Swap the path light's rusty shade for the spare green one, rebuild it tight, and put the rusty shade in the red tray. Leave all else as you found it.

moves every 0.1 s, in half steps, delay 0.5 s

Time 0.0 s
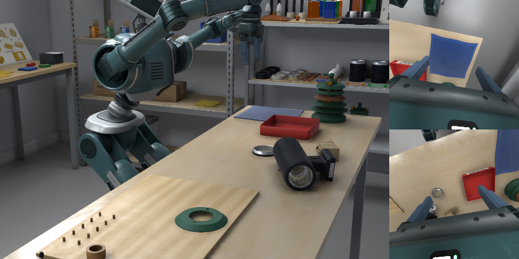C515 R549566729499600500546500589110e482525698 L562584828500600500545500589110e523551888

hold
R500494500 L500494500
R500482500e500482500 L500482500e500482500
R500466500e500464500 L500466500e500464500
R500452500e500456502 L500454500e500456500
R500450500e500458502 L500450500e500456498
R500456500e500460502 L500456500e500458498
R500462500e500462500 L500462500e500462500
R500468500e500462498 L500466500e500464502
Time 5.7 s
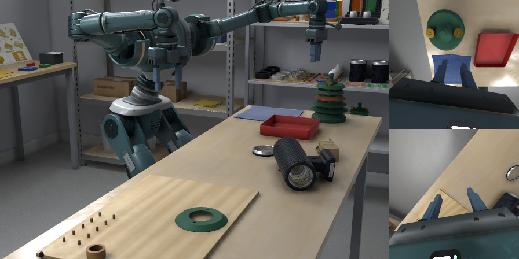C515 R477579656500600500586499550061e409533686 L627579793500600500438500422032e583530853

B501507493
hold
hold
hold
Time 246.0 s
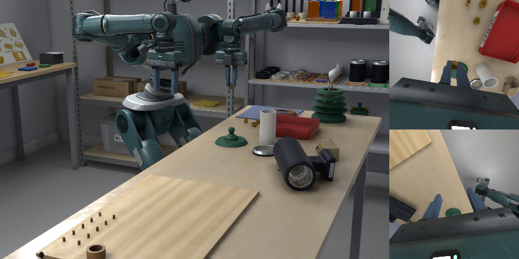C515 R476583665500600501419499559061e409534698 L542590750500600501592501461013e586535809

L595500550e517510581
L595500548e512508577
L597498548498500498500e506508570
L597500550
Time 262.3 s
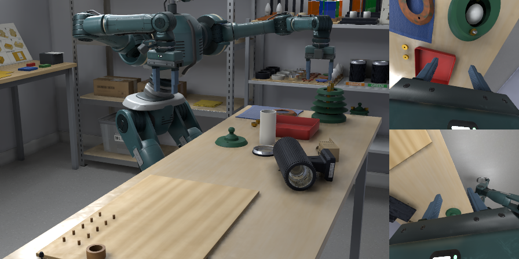C515 R476583665500600500419499559061e409534698 L620593767501600501592500462073e598543837

L430500428500500502500
L428500426
L430502426
L430502426
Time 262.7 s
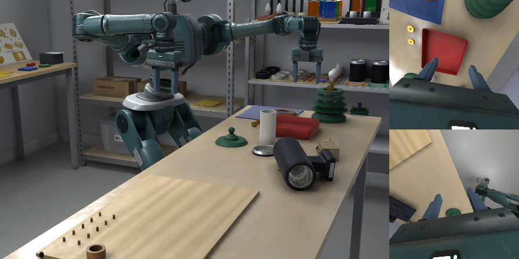C515 R476583665500600501419499559061e409534698 L602593748501600501592500462073e594542823

L430504428e450498427
L432510428e444500429
L434518430
L441542441
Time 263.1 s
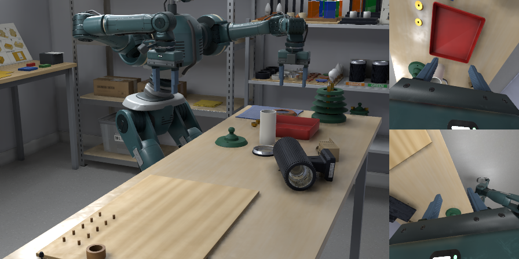C515 R476583665500600500419499559061e409534698 L588593733500600501592501462073e587542807

L453556451
L476540473
hold
L500500500
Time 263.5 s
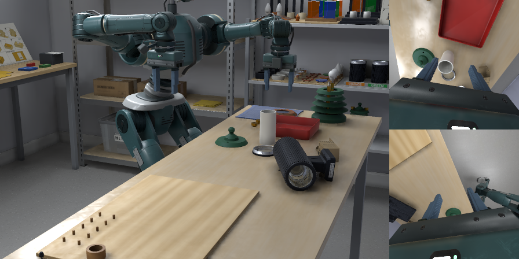C515 R476583665500600500419500559061e409534698 L573595717500600502592501462073e575543791

hold
L500502500
L502518500
L502536502
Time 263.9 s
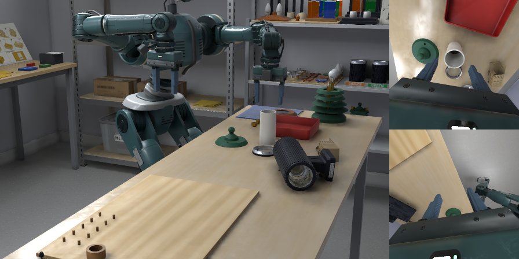C515 R476583665500600501419499559061e409534698 L567603711500600501592501462073e568548785

L502536502
L500528502
L500524500
L500522500
